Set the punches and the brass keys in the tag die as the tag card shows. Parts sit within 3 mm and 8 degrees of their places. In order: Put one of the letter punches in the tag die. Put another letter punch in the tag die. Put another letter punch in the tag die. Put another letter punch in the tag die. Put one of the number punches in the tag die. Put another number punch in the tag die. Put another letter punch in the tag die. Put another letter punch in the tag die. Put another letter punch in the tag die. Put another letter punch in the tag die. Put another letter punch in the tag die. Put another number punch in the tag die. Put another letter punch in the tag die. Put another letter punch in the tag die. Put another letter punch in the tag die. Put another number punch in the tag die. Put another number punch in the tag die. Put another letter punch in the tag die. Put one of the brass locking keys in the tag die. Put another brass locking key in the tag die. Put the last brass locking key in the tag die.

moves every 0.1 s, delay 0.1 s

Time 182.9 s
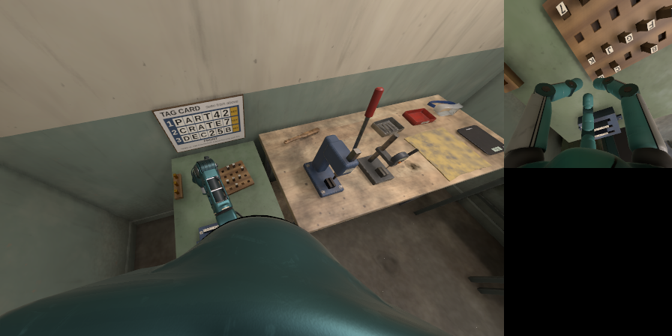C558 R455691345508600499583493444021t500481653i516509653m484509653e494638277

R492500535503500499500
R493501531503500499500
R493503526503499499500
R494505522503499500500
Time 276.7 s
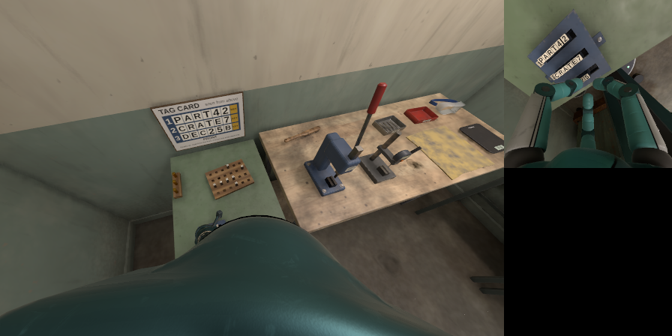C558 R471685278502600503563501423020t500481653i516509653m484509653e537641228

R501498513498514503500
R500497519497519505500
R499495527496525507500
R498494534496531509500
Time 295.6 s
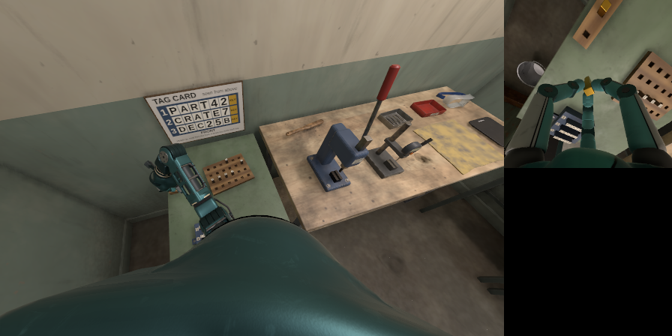C558 R431665326497599510594499533013t500485652i513507652m488507652e485636278

R544501469499533500500
R543501469499532500500
R541500471499531499500
R538500473499529499500i494495497m507494496
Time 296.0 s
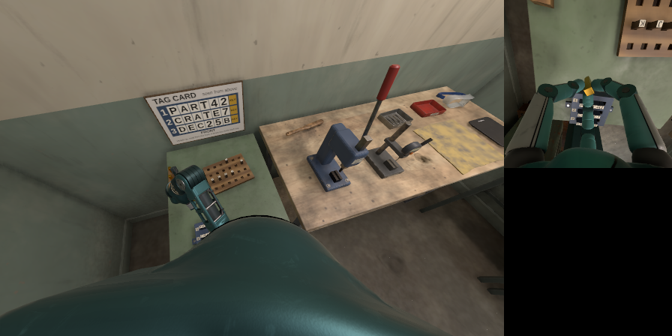C558 R450665313502600509599500484013t500485652i513507652m488507652e499644260

R534501476500526499500i494495497m507494496
R530501479500522499500i494495497m507494496
R526502481500519500500i494495496m507494496
R522504484500517500500i494495496m507494496
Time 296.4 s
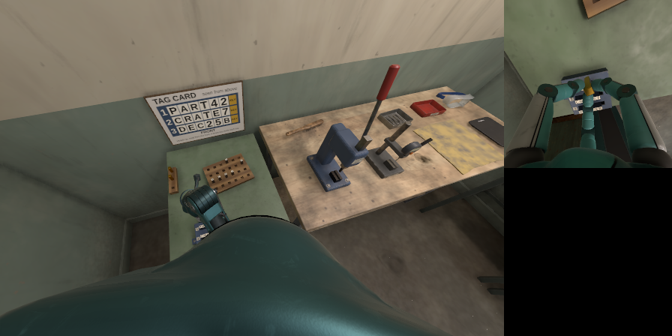C558 R463665304504600508589500454013t500485652i513507652m488507652e507646250

R518506487499514499500i494495496m507494496
R514508491499510499500i494495497m507494496
R509509494500506499500i494495497m507494496
R504508497i494495497m507494496
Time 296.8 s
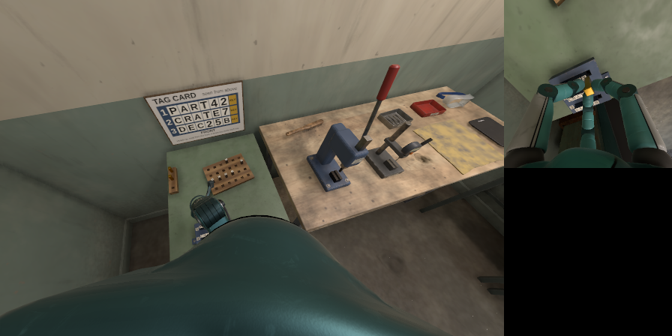C558 R470669298506600506578499438013t500485652i513507652m488507652e514646239

R501506499500501500500i494495497m507494496
Ri494495497m507494496
Ri494495497m507494496
Ri494495497m506494496
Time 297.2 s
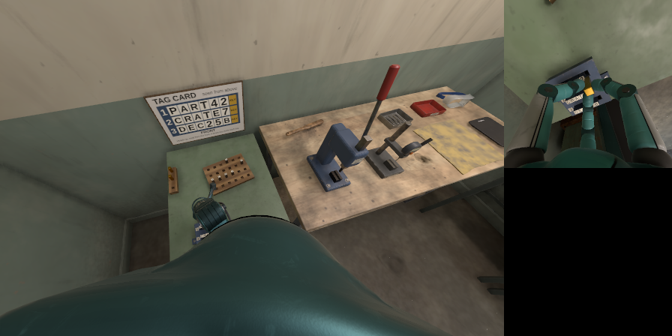C558 R471670298506600506578499437013t500485652i513507652m488507652e515646238

Ri494495497m506494496
R500501500501499500500t500507496i494495497m506494496
R501503500502497501500i494495497m506494496
R501506500502497502500i494495496m506494496
R500509500t500507497i494495497m506494496
R499511499500499500500i494495497m506494496
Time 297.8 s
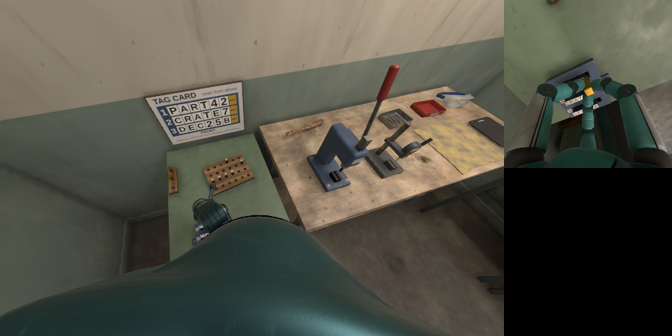C558 R471672298504600509580502440013t500485652i513507652m488507652e517646235

R498510499i495495497m506494496
R499509500i495495497m506494497
R500509500i495495497m506494497
R500510500i495495497m506494497
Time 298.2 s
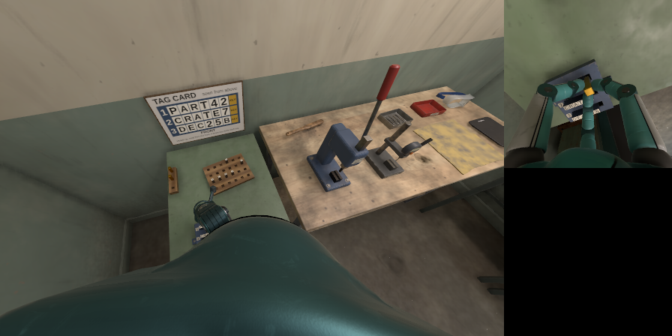C558 R470676298504600508580502440013t500485652i513507652m488507652e518646234

R500509500i495495497m506494496
R500508500i495495497m506494496
R500507500i495495497m506494496
R500505500i495495497m506494497
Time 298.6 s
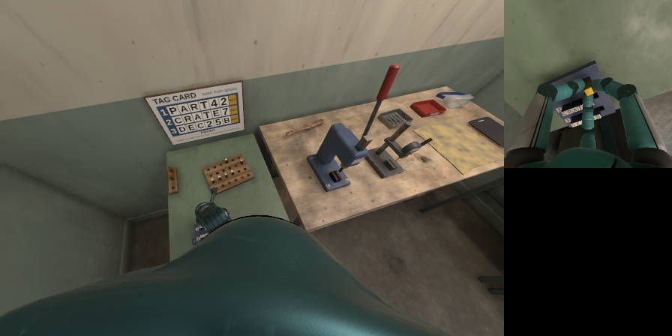C558 R470680298504600508580502440013t500485652i513507652m488507652e519645233

R500503500i495495497m506494497
R500502500i495495497m506494497
Ri495495497m506494496
Ri495495497m506494496
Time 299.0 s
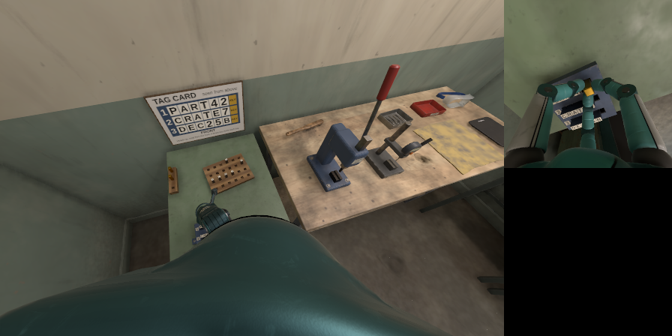C557 R470682298504600509580502440013t500485652i513507652m488507652e519645232

Ri495495497m506493496
Ri495495497m506494496
Rt500504498i497497498m504496498
Rt500501500i499499500m501499500
Rt500499500i501500500m499500500
Rt500498500i501501500m499501500
Rt500498500i502501500m498501500
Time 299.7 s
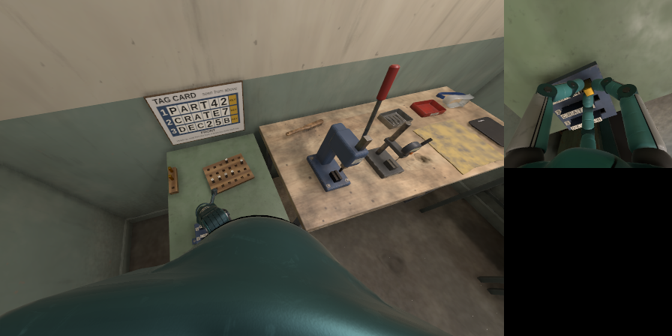C558 R470682298504600509580502440015t500484653i514508652m487508653e519645232

Rt500497500i503501500m498501500
Rm498501500
hold
Rm498501500
hold
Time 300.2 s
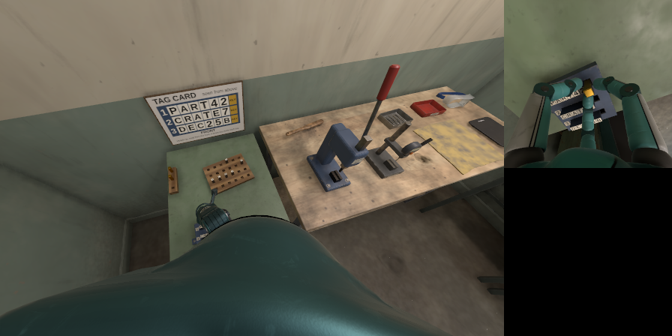C558 R470682298504600508580502440021t500480652i516509652m484509652e520645232

R500498500i501501500
R500494500
R500487501
R498480502
R493475507500499500500
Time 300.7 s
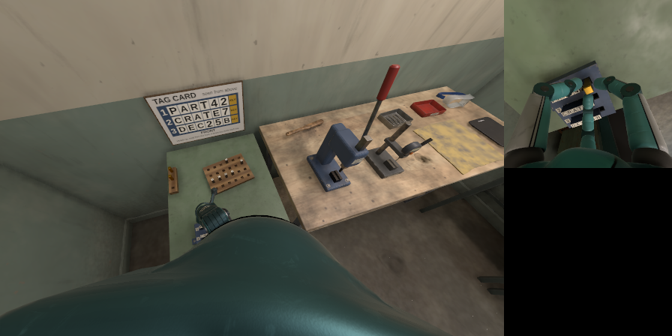C558 R470679298504600509580502440023t500480652i517510652m483510653e519645233

R484474516499497500500
R475476526499496501500
R467480534499494501500
R462483538499493500500
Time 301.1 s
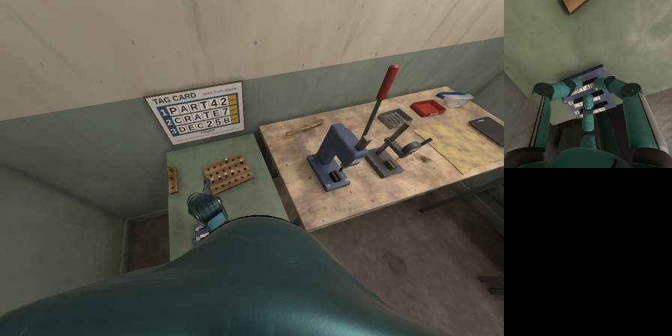C558 R462667307503600508583502444023t500480652i517510652m483510653e506646251

R461484539500493500500
R461485539500494501500
R462484538499493501500
R462484538500493501500
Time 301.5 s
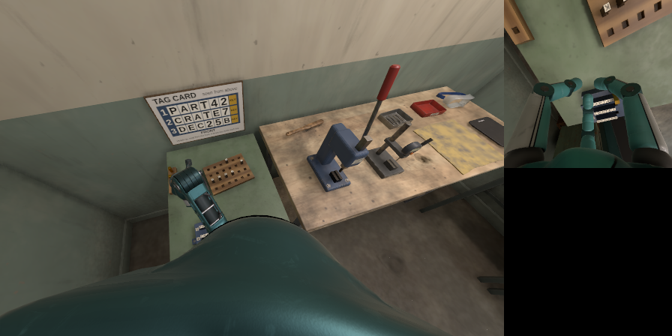C558 R445661324502600507588501453023t500480652i517510652m483510653e490640271

R462484539500493501500
R461484539500493501500
R462485538500494502500
R464486536500494502500
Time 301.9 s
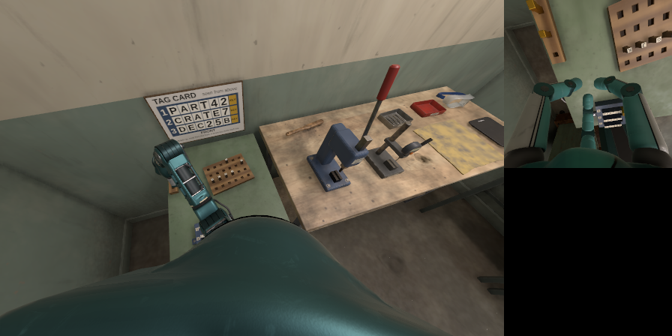C558 R428653340501600506593501463023t500480652i517510652m483510653e477628287

R466486534500494501500
R469487531500494501500
R473489528500495501500
R476491525500496502500
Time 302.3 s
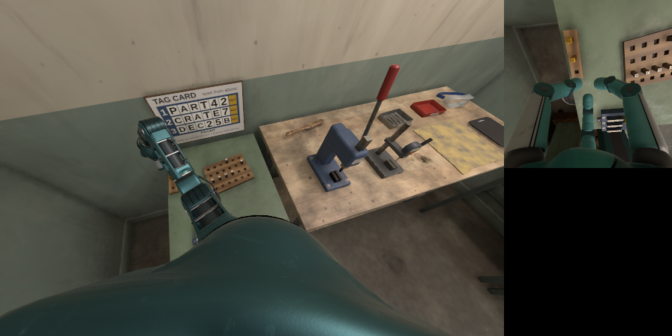C558 R413648355500600505596501471023t500480652i517510652m483510653e468611299

R479492521501496502500
R483493518501497501500
R486495514501498501500
R489496511500498501500
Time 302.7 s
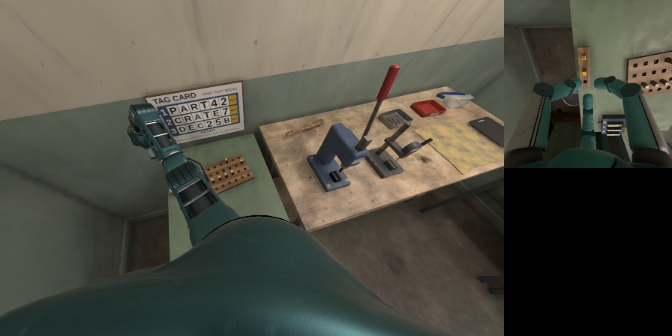C558 R405644363499600505597502476023t500480652i517510652m483510653e462596306

R493497508
R496498505
R498500502
hold
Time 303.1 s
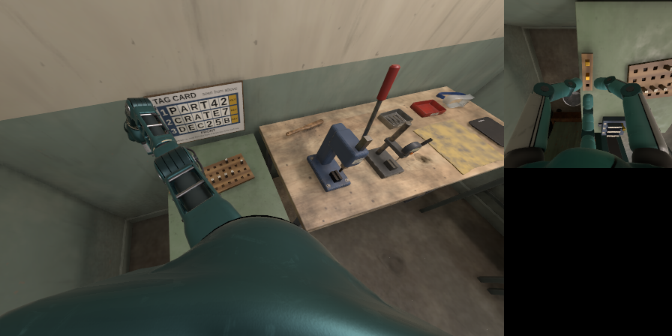C558 R402643366498600504597502477023t500480652i517510652m483510653e461590308

hold
R500501500
R500505500e500507500
R500512500e500515500
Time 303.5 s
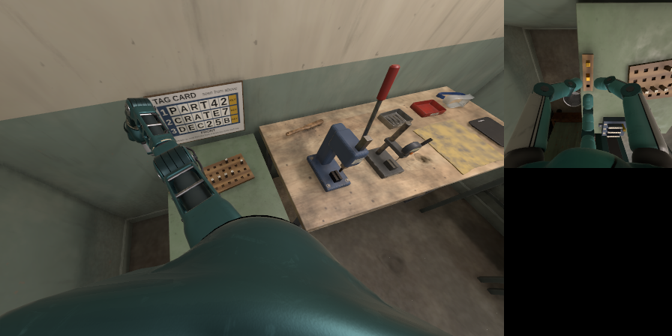C558 R402643366498600504597503477023t500480652i517510652m483510653e461589308

R501519500e500521500
R500523500e500522500
R500528500e500523499
R500527500e500523499
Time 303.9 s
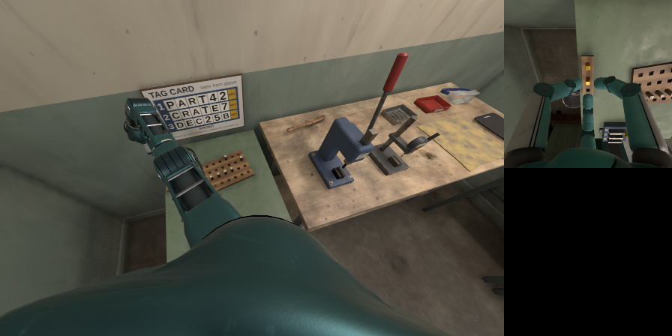C558 R402644366498600504597503477023t500480652i517510652m483510653e461590308

R500523500e500522500
R500521500e500522500
R500521500e500522500
R500522500e500522500
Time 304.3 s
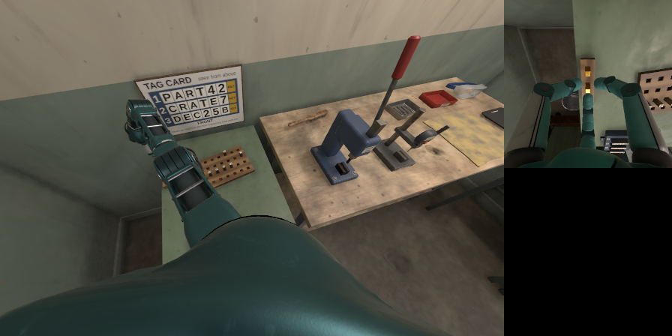C558 R402644366498600504597503477023t500480652i517510652m483510653e461590308

R500521500e500522500
R500521500e500522500
R500519500e500522500
R500514500e500520500
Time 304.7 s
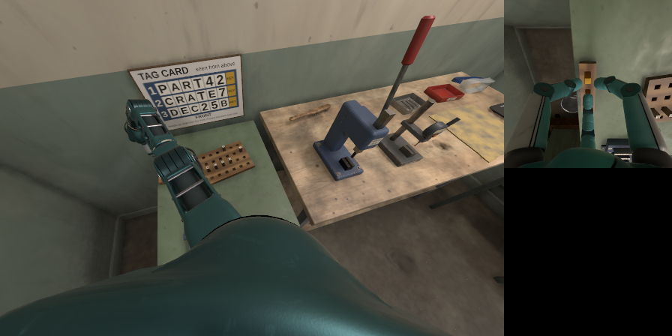C558 R402644366498600504597503477023t500480652i517510652m483510653e461590308

R500507500
hold
hold
hold
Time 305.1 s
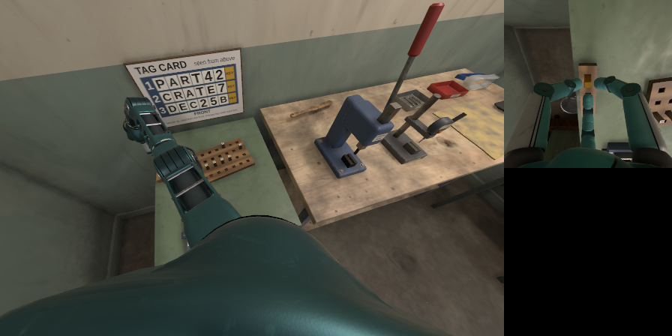C558 R401643366498600505597503477023t500480652i517510652m483510653e461590308

hold
hold
R500504500501499500500
R500507499
R500510499
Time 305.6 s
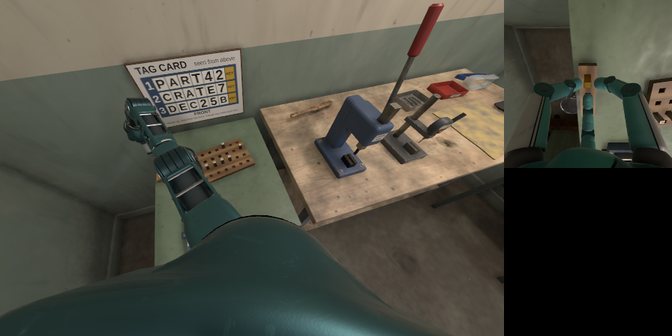C558 R402644366498600505598503478023t500480652i517510652m483510653e461591308

R500510500
R500510500
R500508500t500503500i498499500m503499500
R500505500t500505500i496498500m504497500
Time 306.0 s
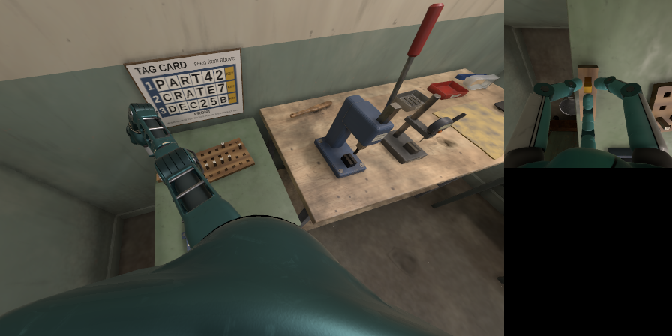C558 R402648366498600505598503478023t500480652i517510652m483510653e461591307

R501503500t500505500
Rt500505500i496498500m505497500
Rt500503500i496498500m505497500
Rt500503498i497498498m504498498
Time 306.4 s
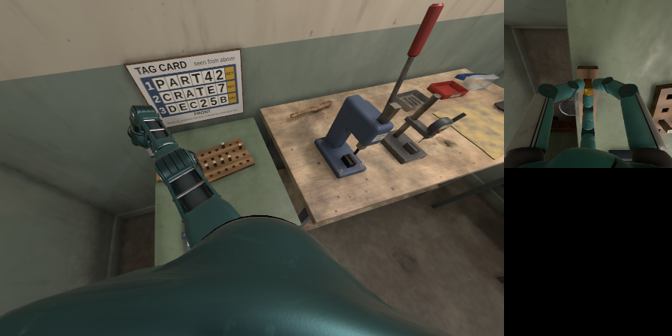C558 R402649366498600505598503478015t500485653i515508653m486508653e461591307

R500501500t500506497i493496496m507496495
Rt500509495i489493493m511494492
Rm511494494
R500499500t500508496i490494495m509495495
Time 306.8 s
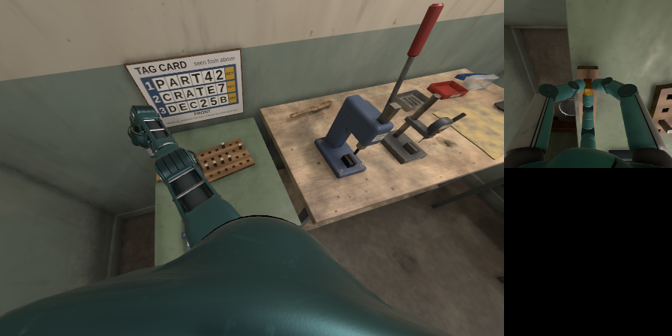C558 R402649366498600505598503478012t500486652i514508652m488507652e461591307

R500497500t500507497i491495496
R500496500t500506497m508495496
R500494500i492495496
R500493500
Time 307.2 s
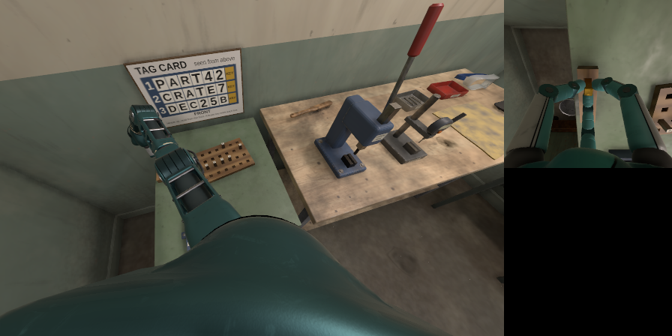C558 R402648366498600505598503478012t500486652i514508652m488507652e461591307

Rm508496496
hold
Rm507496496
hold
R500499500
R500495500e500496500
